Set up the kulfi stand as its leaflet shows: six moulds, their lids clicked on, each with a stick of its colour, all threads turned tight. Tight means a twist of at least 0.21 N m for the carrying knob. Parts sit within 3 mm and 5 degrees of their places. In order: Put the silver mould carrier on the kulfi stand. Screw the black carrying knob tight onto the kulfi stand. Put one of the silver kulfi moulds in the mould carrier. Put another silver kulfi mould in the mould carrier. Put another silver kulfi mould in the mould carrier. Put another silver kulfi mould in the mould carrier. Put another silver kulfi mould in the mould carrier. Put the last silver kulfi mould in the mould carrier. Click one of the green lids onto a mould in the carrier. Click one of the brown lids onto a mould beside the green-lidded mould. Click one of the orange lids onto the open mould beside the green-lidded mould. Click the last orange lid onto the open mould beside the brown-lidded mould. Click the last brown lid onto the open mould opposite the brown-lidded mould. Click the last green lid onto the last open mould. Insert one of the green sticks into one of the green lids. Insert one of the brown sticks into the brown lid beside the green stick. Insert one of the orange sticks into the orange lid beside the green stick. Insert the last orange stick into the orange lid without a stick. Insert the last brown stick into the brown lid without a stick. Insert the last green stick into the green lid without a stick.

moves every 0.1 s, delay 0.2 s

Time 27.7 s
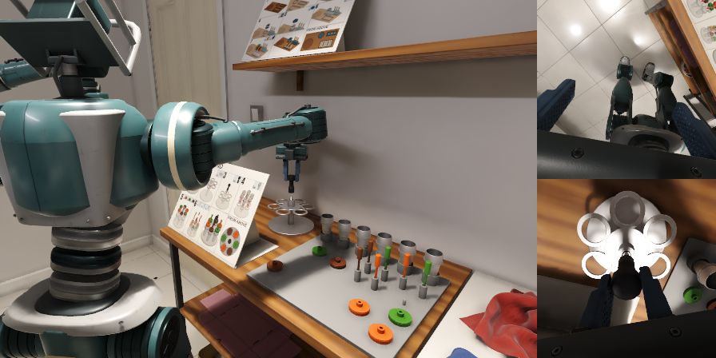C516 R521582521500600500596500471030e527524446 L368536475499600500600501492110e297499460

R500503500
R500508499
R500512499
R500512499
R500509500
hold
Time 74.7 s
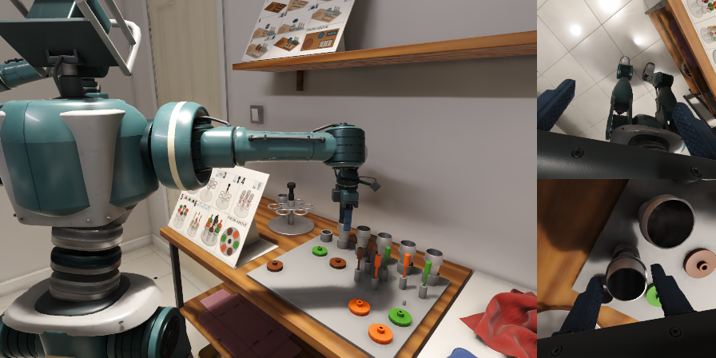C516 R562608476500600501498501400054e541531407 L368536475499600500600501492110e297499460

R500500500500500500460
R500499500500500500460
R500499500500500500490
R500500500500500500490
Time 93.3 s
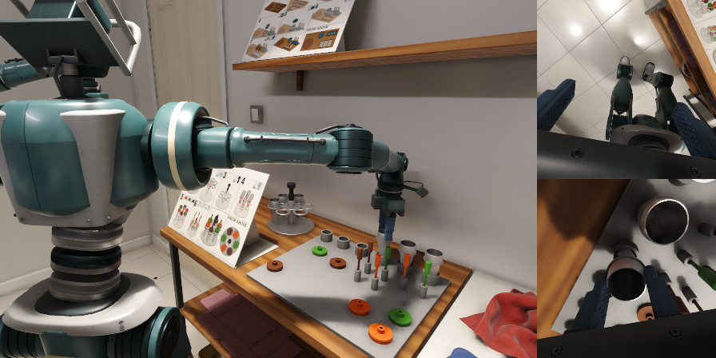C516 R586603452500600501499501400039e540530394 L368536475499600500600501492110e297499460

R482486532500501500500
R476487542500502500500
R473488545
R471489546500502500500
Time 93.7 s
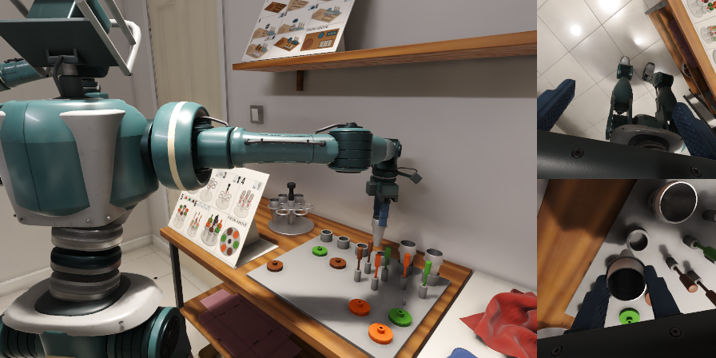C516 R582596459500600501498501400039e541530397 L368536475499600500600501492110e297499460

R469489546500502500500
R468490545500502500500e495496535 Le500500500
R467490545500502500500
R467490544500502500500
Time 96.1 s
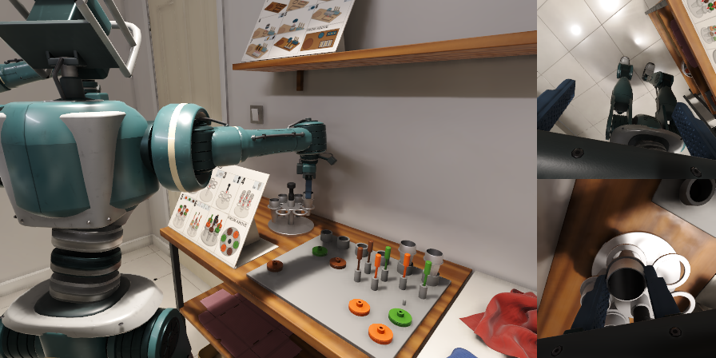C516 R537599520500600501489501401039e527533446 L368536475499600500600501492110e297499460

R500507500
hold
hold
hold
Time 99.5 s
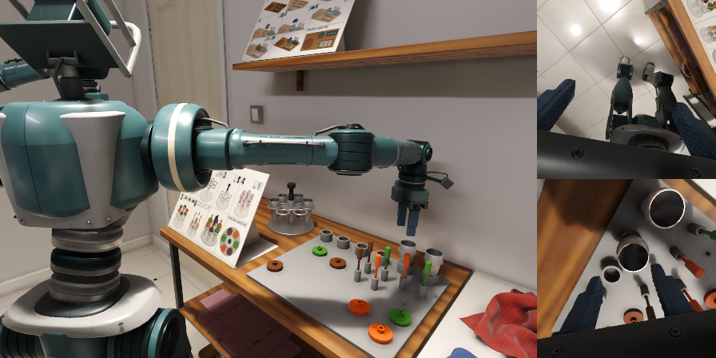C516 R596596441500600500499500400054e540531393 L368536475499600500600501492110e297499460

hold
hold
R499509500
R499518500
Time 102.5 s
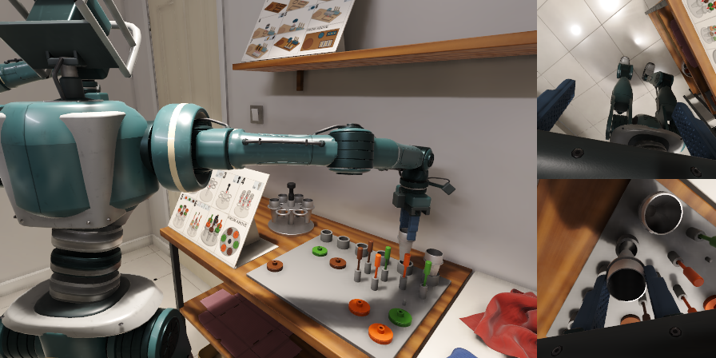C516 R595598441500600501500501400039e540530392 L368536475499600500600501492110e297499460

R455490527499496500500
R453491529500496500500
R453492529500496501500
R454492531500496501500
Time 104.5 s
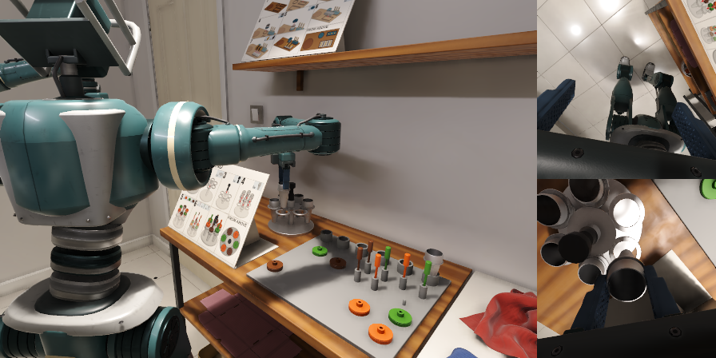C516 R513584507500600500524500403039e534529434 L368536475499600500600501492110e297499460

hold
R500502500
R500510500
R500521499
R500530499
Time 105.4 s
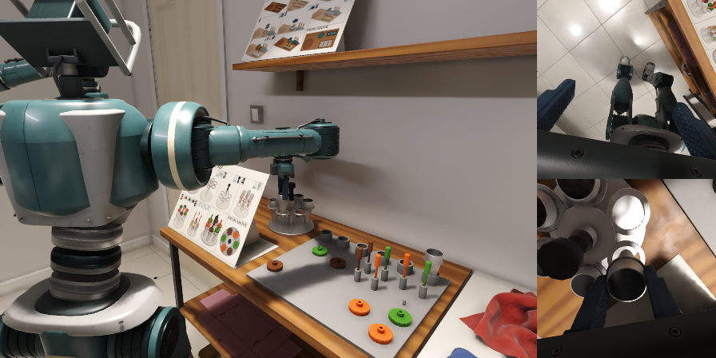C516 R513596507500600500525500403039e533532436 L368536475499600500600501492110e297499460

R500514500
R500507500
hold
hold
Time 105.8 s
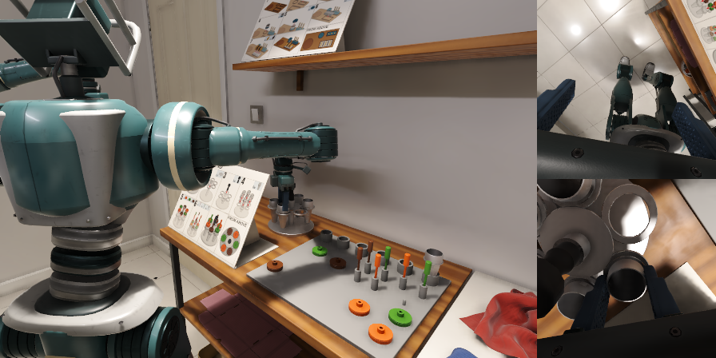C516 R513605507500600500524500403039e533534436 L368536475499600500600501492110e297499460

hold
R500501500500500500512
hold
R500500500
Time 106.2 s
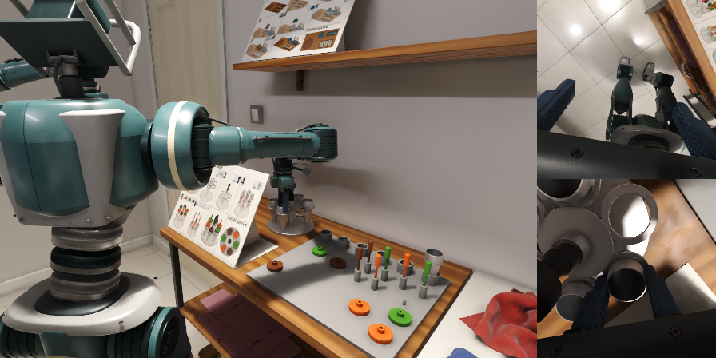C516 R513605507500600500524500403040e533535436 L368536475499600500600501492110e297499460

hold
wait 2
R500490500
R502480498500500500503
R508478490500501500500
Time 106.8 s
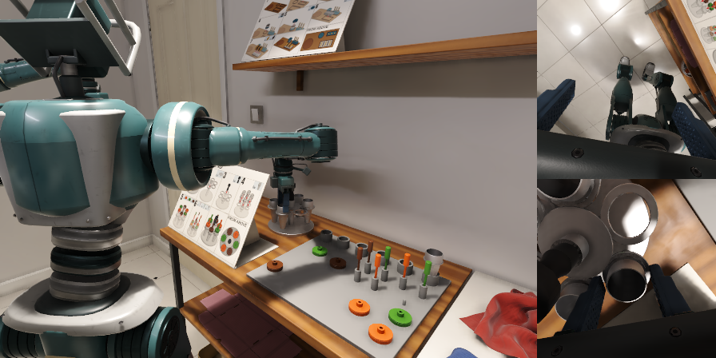C516 R513606507500600500524500403051e533535436 L368536475499600500600501492110e297499460

R517482480500503500500
R527487471500505500500
R535491466500505500500
R539494464499505500500
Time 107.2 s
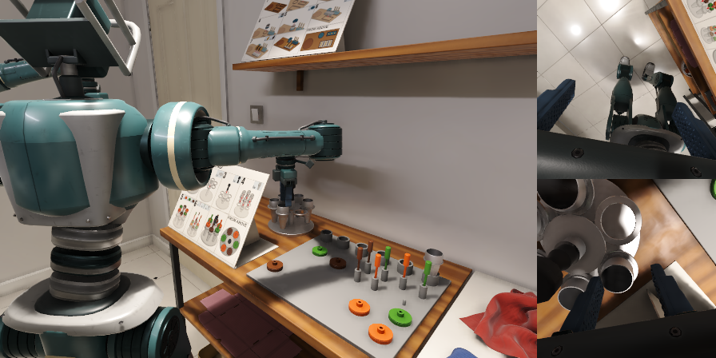C516 R516598503500600501523500403054e535532431 L368536475499600500600501492110e297499460

R540496464499506501500
R541498465499506501500
R542499466500506500500
R543499467500506499500
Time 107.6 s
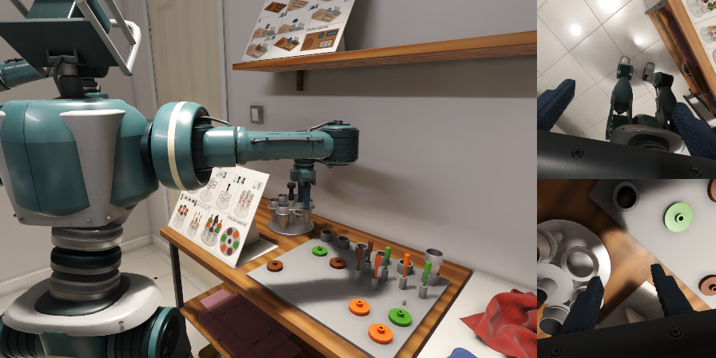C516 R531594488500600500515500401054e540531413 L368536475499600500600501492110e297499460

R544500467500506500500
R544500468500506500500
R544500468499506500500
R544500468499506500500
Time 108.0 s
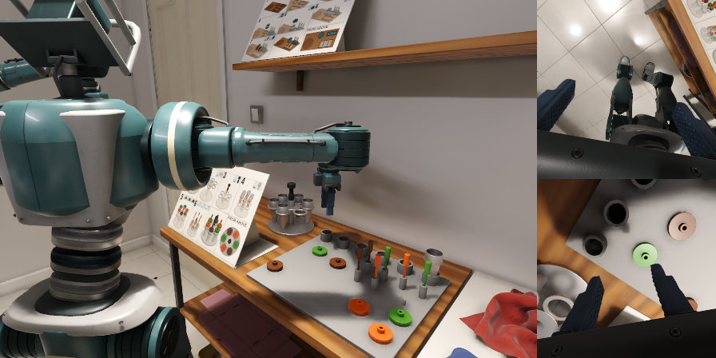C516 R549594473500600501506501400054e541530398 L368536475499600500600501492110e297499460

R544500469500506500500e499501482
R544500469500506499500e499502485
R544500469500505499500e499501490
R545500470500505500500e500499494
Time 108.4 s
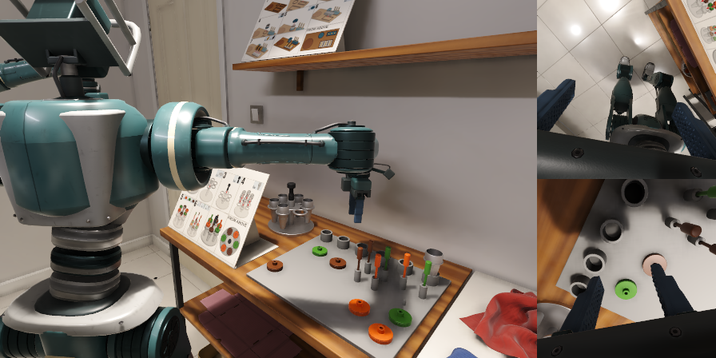C516 R567594458499600500497500400054e540529389 L368536475499600500600501492110e297499460

R545500470500506500500e501500499
R545501470499506499500e501501504
R544501470499506499500e501501509
R543502471500506499500e502501517
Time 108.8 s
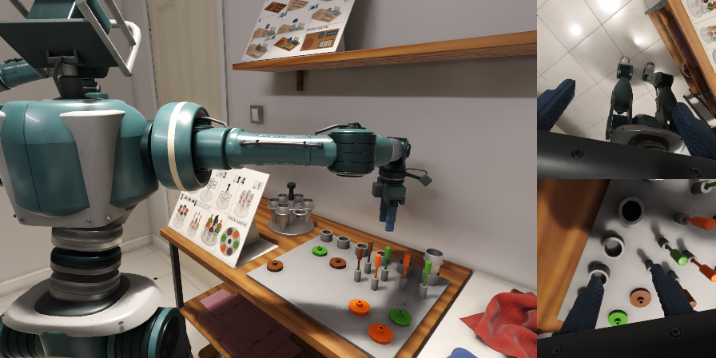C516 R586594445499600500489500401054e539530387 L368536475499600500600501492110e297499460

R541503473500505500500e502501523
R533505480500504500500e502502526
R522506487500503499500
R512504494
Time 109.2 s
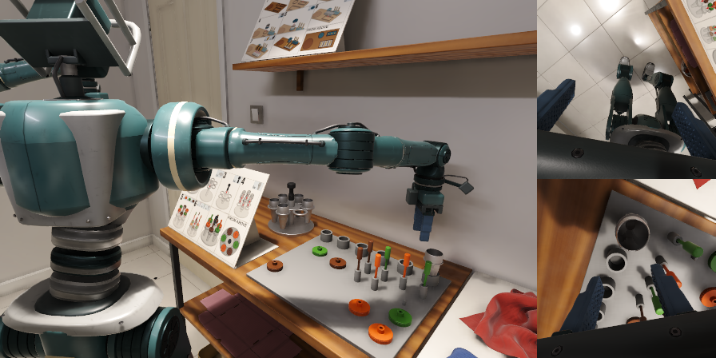C516 R603595431499600500481500402054e540530393 L368536475499600500600501492110e297499460

hold
hold
hold
R500509499
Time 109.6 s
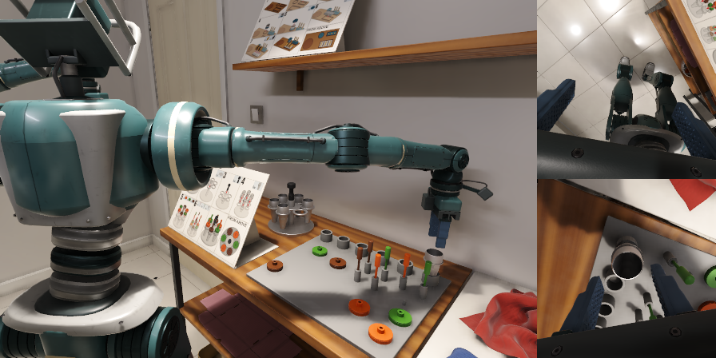C516 R609597428500600500478500402054e541531400 L368536475499600500600501492110e297499460

R500517499
R500521499
R500519500
R500517500501500500500
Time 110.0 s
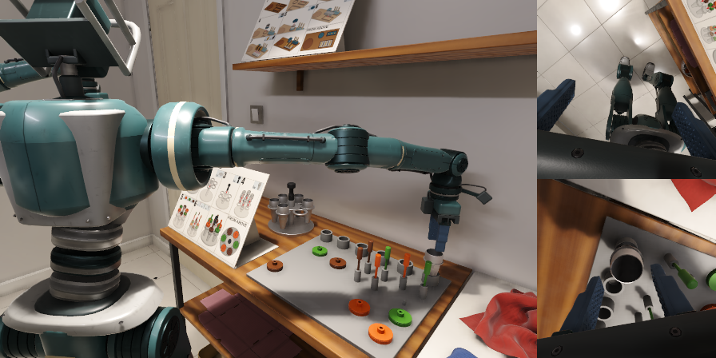C516 R609600427500600500478500402054e541532401 L368536475499600500600501492110e297499460

R500514500
R500508500
hold
hold
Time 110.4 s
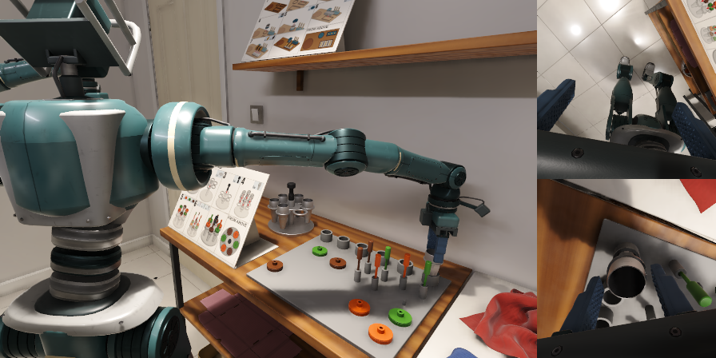C516 R609608427500600501478501402054e541534404 L368536475499600500600501492110e297499460

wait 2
R500500500500500500460
R500500500500500500460
R500500500500500500460
R500500500500500500460
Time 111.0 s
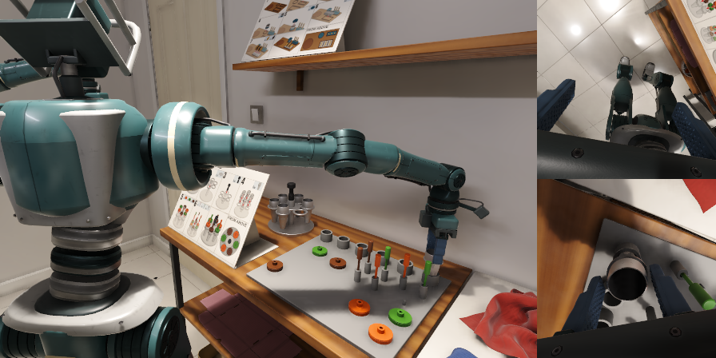C516 R609608427500600501478501402047e541534404 L368536475499600500600501492110e297499460

R500500500500500500490
R500500500500500500490
R500500500500500500490
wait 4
R500488500
R500476500
R497475502
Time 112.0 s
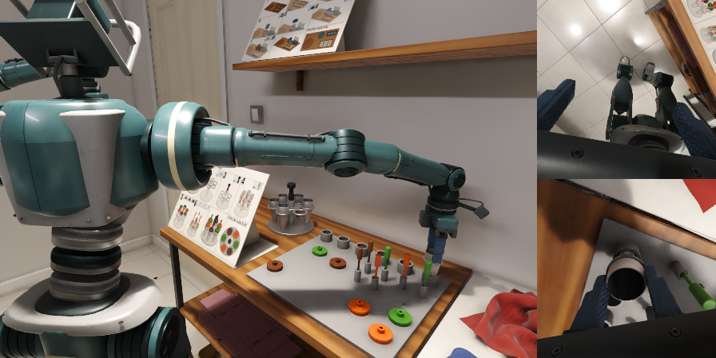C516 R609608427500600501478501402040e541534404 L368536475499600500600501492110e297499460

R492481506
R482485517499501501500
R471487527
R463488534500501500500e499500482
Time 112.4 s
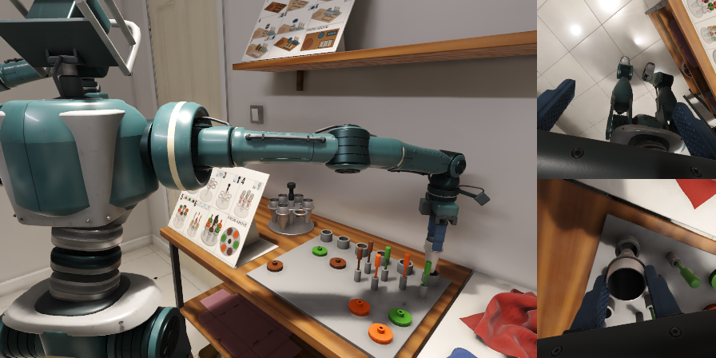C516 R608599429500600501478501402040e541531398 L368536475499600500600501492110e297499460

R459489536500502500500e499501487
R458491538e501501496
R457492539500501501500
R457493539500501501500
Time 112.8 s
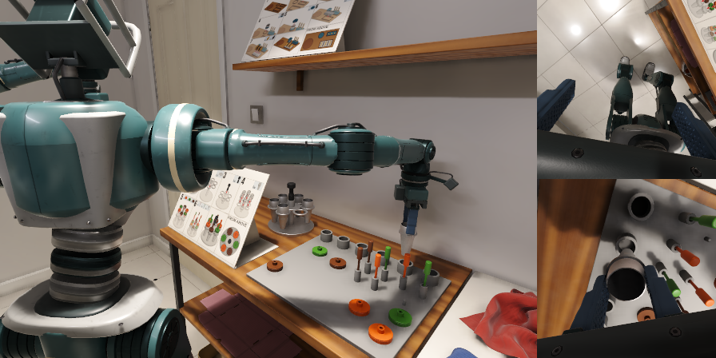C516 R594594442500600500476500403040e540530391 L368536475499600500600501492110e297500460

R457493539500502500500
R458493539
R458493539500501500500
R458493539500502501500
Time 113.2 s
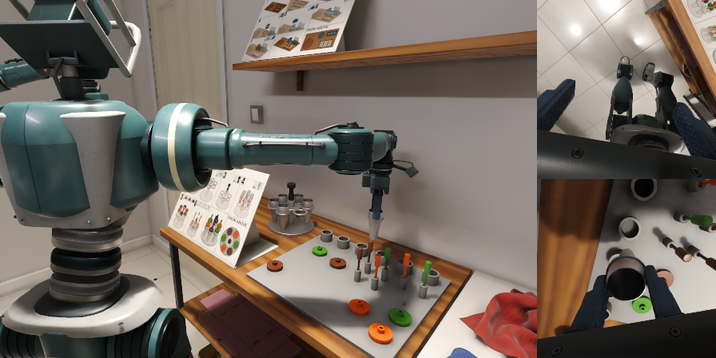C516 R577590459500600500474500403040e540530394 L368536475499600500600501492110e297499460

R458493539e499499527
R457493538500501500500e499497530
R457493539500501500500e497496532 Le499498499
R458494539500502500500
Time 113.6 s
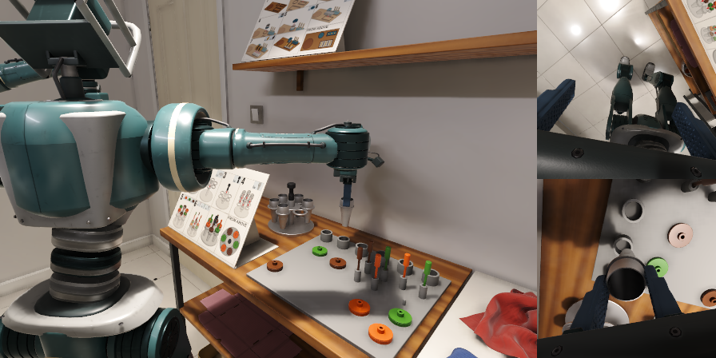C516 R560587476500600500472500404040e541530404 L368536475499600500600501492110e297499460

R458493539
R458495537500501500500
R461497535500501500500
R469499529
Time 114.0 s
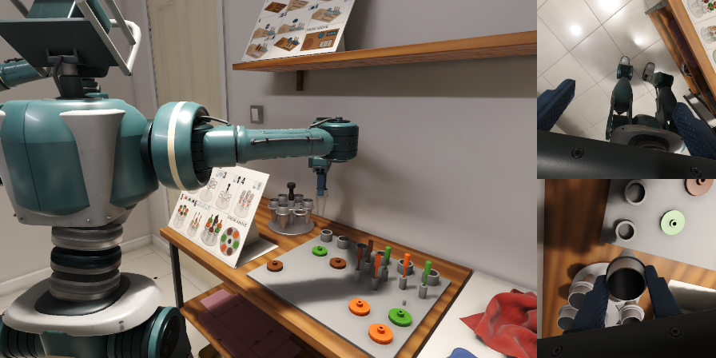C516 R542584493500600500470500405040e539529419 L368536475499600500600501492110e297499459

R479502520500501500500
R489502510
hold
hold
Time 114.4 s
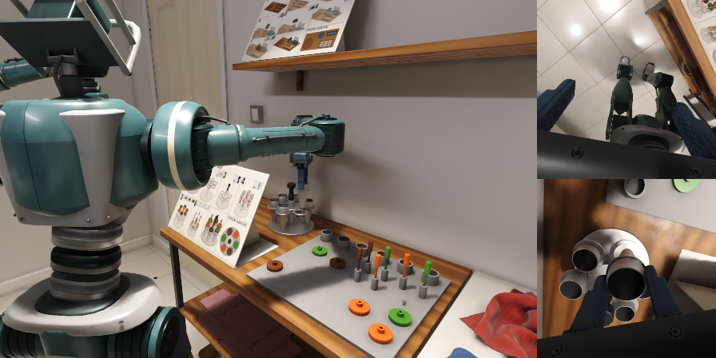C516 R529584506500600499468499405040e535529432 L368536475499600500600501492110e297498459

hold
hold
R500511499501500501500
R500522499
R500531499501500500500
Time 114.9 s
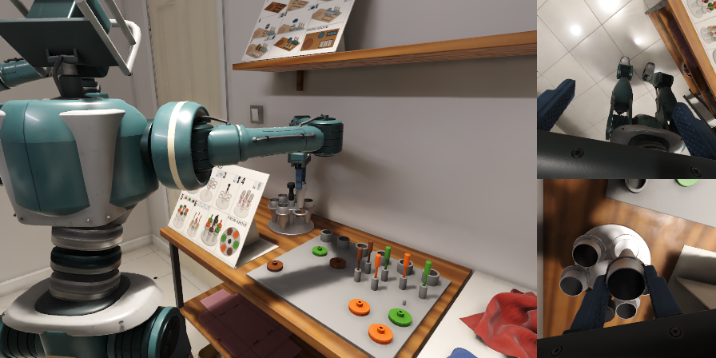C516 R528584507500600500468500405040e535529432 L368536475499600500600501492110e297499459

R500533500
R500531500
R501527500e499504502
R500520500
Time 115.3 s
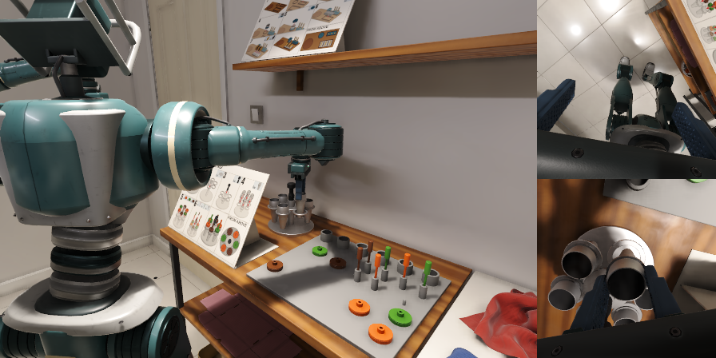C516 R528596507500600501468501405040e535533432 L368536475499600500600501492110e297499459

R500513500
R500507500
hold
hold
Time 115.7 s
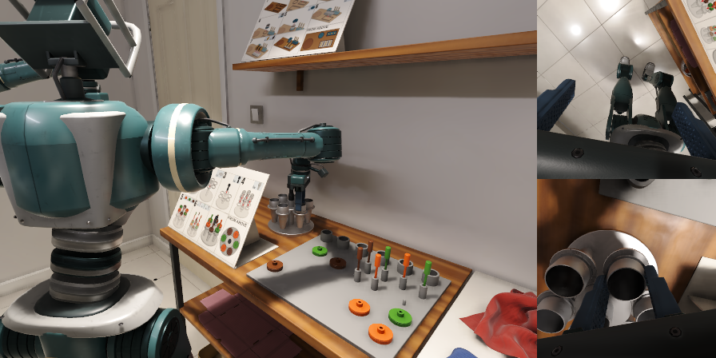C516 R528605507500600501468501405040e534534433 L368536475499600500600501492110e297499459

R500501500500500500511
hold
hold
hold
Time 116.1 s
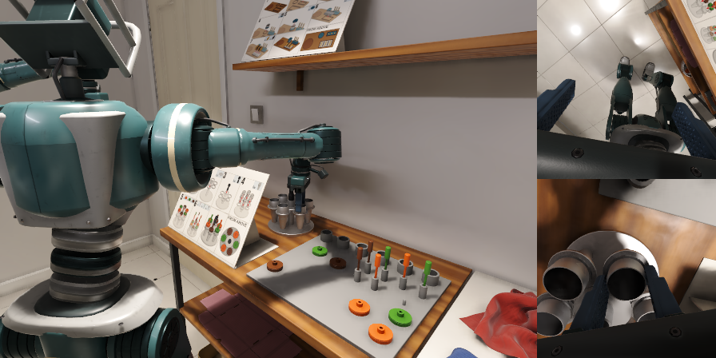C516 R528605507500600501468501405045e534535433 L368536475499600500600501492110e297499459

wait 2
R500488499
R502478497
R509478488500497500500
R516486477499495500478
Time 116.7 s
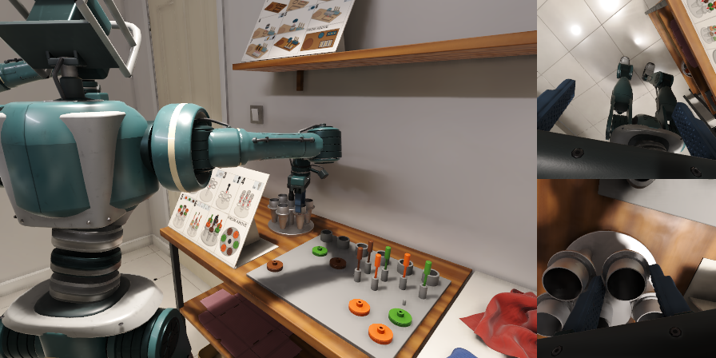C516 R528604507500600501468501405051e534534433 L368536475499600500600501492110e297499459

R522496463499493500500
R523504453500491500500
R521511447500490500500
R516515447499490500500
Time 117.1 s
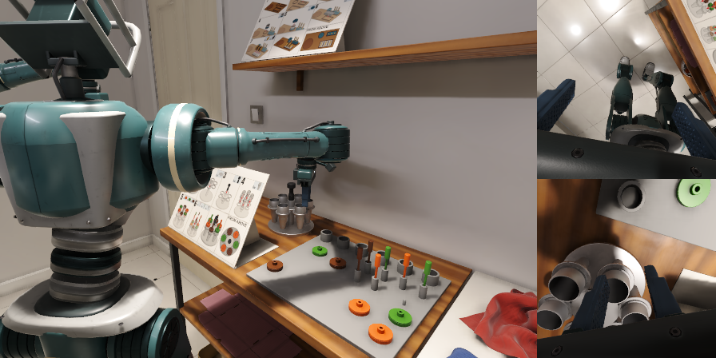C516 R534598497500600501474501403036e538532423 L368536475499600500600501492110e297499459

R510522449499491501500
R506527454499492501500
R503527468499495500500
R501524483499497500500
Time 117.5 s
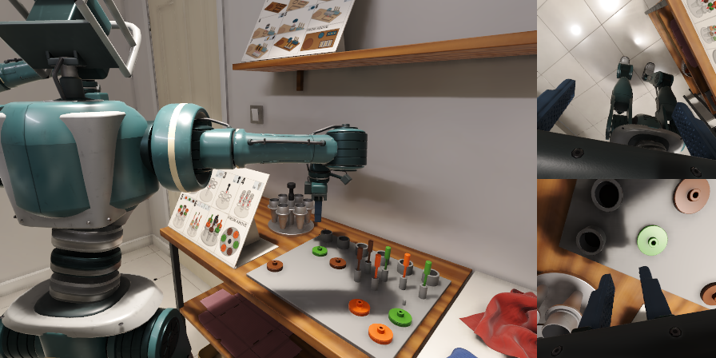C516 R540604475500600501488501401029e541532402 L368536475499600500600501492110e297499459

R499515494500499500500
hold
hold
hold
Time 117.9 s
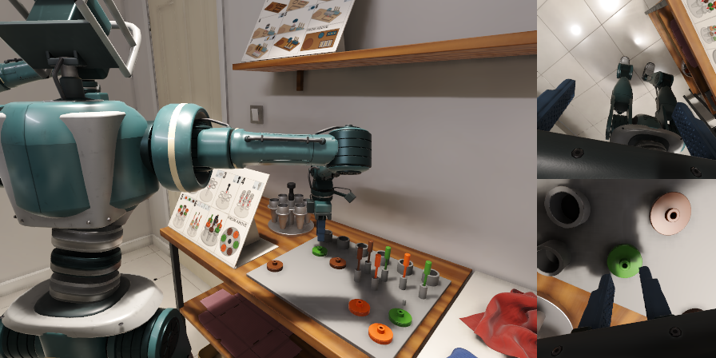C516 R541614466500600500494500400029e540531396 L368536475499600500600501492110e297499459

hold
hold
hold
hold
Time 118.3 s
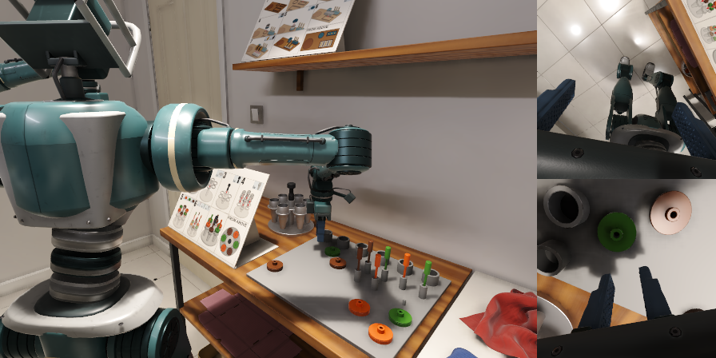C516 R540614466500600500493500400029e540531396 L368536475499600500600501492110e297499459

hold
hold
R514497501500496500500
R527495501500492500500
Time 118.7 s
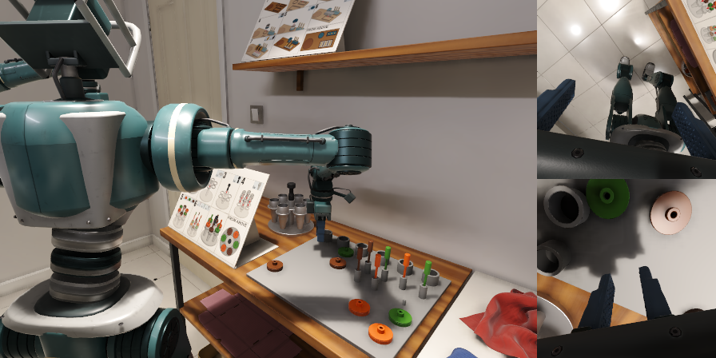C516 R540614466500600500493500400029e540531396 L368536475499600500600501492110e297499459

R528499500500492500500
R521505500500495500500
R511505500500497500500
hold
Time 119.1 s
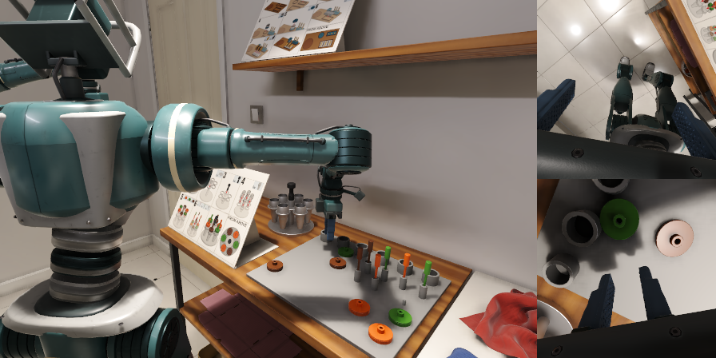C516 R549613466500600500502500400029e540531396 L368536475499600500600501492110e297499459

hold
hold
hold
R503499500500495500500
R505498500500490500500
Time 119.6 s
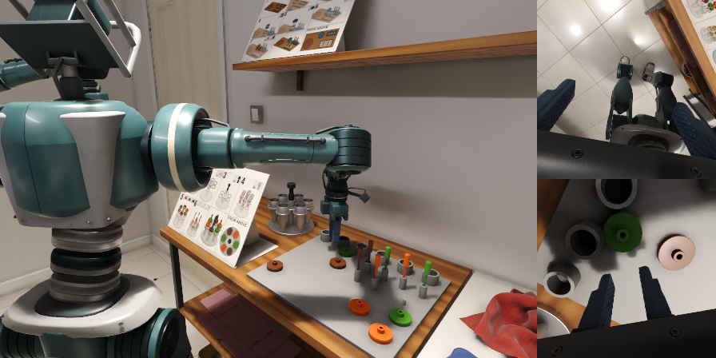C516 R551614466500600500504500400029e540531397 L368536475499600500600501492110e297499459

R507498500500485500500
R509498500500482500500
R510498500500480500500
R510497500500480500500
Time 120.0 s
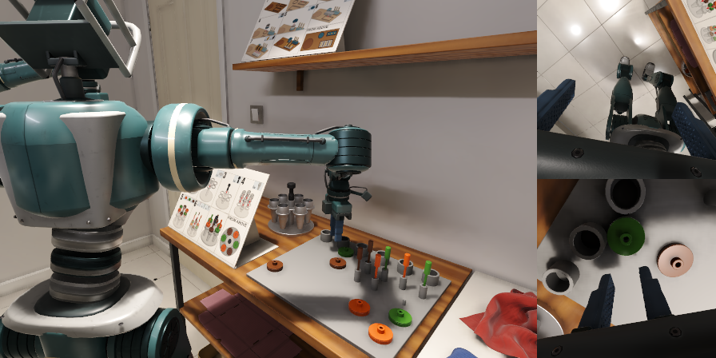C516 R553613466500600500517500401029e541531397 L368536475499600500600501492110e297499459

R509498500500480500500
R509498499500480500500
R509500499500480500500
R509501499500482500500
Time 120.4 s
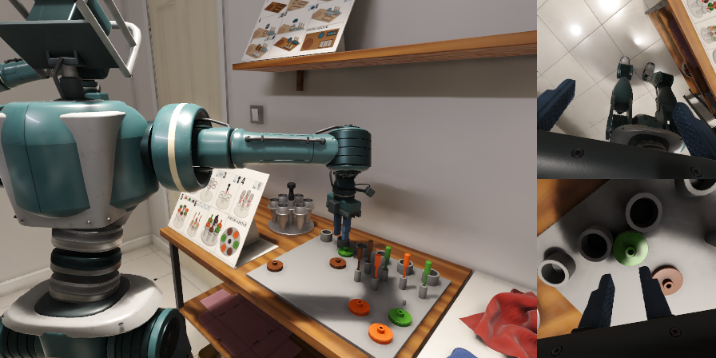C516 R557612465500600500545500411029e541531397 L368536475499600500600501492110e297499459

R507503500500485500500
R505504500500490500500
R502504500500495500500
R501502500
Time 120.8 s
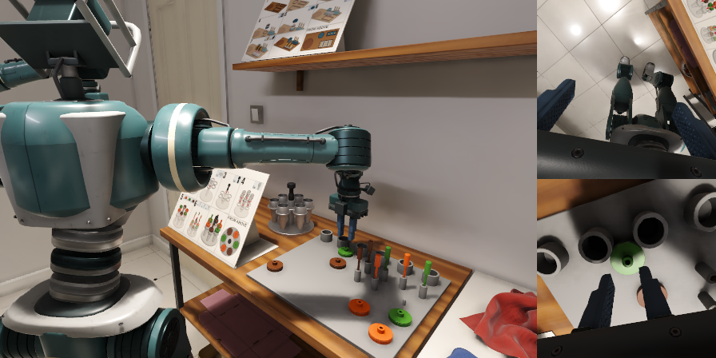C516 R561613465500600500567500425029e541531398 L368536475499600500600501492110e297499459

hold
hold
R500511500
R500523499
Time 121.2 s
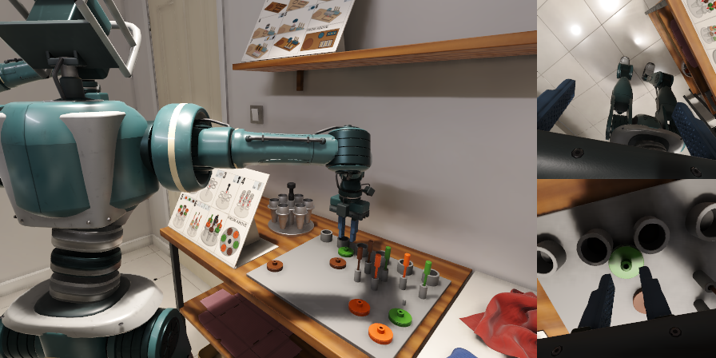C516 R561614465500600500570500429029e541531398 L368536475499600500600501492110e297499459

R500526499501500500500
R500520500
R500511500
hold
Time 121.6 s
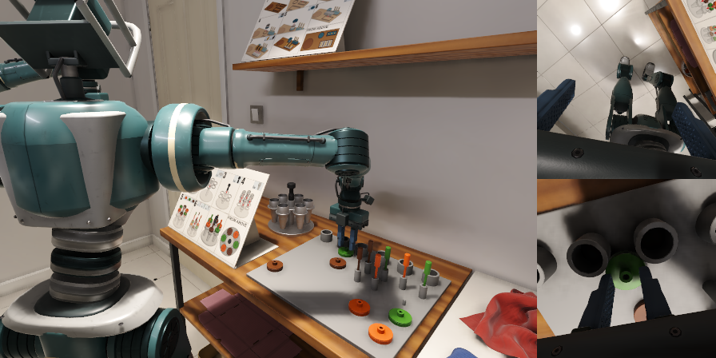C516 R562622465500600501570501428029e541533401 L368536475499600500600501492110e297499459

hold
hold
R501500500500500500471
hold
R500500500
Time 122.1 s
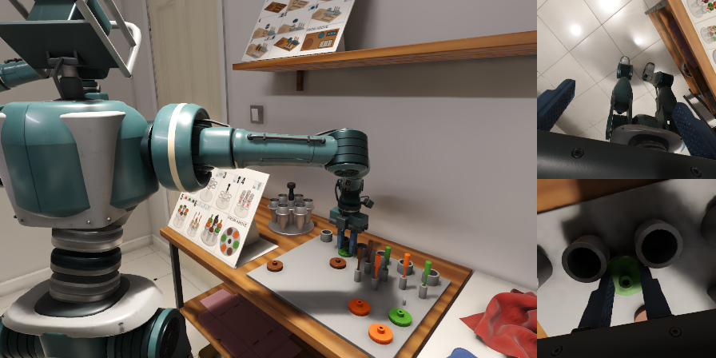C516 R561624465500600501570501429029e541533402 L368536475499600500600501492110e297499459

hold
hold
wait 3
R500486500
R499471502
